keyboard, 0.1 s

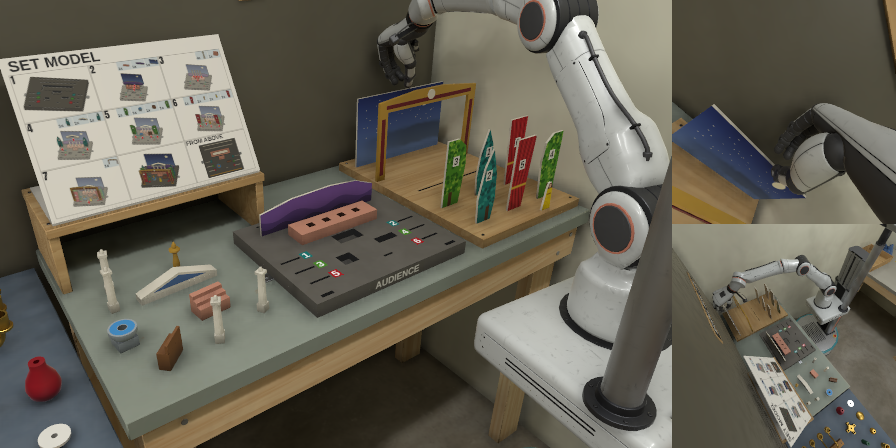R 181 393 1536, 24 92 31, -59 -11 80, 19, tips 21 46 176, 33 87 178, 9 87 178, -14 57 94, -31 56 84. Base. Camera 1436, 0 48 88, 100 -1 0

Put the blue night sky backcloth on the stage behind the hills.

> f11 s1 x1
